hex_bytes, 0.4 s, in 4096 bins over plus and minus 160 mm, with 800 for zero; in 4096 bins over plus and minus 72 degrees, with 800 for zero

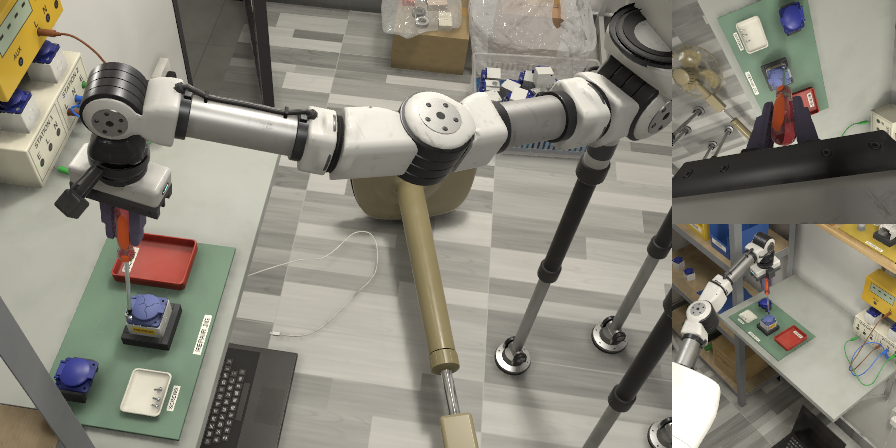R -271 805 611, -16 99 -4, -96 -14 26, 22. Base. Camera 1066, 0 79 61, 100 0 0

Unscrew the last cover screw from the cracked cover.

80D7EB8017FA7FDA9EFFF800800800
